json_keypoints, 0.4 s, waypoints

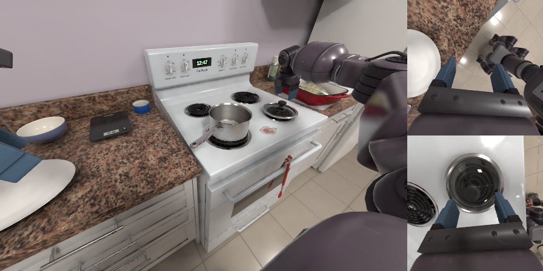R 614 -747 1035, -5 -28 -96, -99 15 1, 73. L 493 124 1153, 10 -36 -93, -90 -43 7, 72. Camera 220 -44 1308, 68 -40 -61, -51 -86 0
{"right": {"points": [620.0, -713.1, 1149.9, 660.2, -753.7, 1034.7, 568.3, -739.8, 1035.2]}, "left": {"points": [480.1, 167.4, 1264.4, 451.4, 104.5, 1156.2, 533.8, 144.0, 1150.1]}}

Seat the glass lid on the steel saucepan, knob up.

{"right": {"points": [624.9, -729.3, 1136.5, 665.4, -771.9, 1022.0, 573.4, -757.8, 1022.1]}, "left": {"points": [480.0, 167.6, 1264.5, 451.3, 104.7, 1156.3, 533.7, 144.2, 1150.2]}}
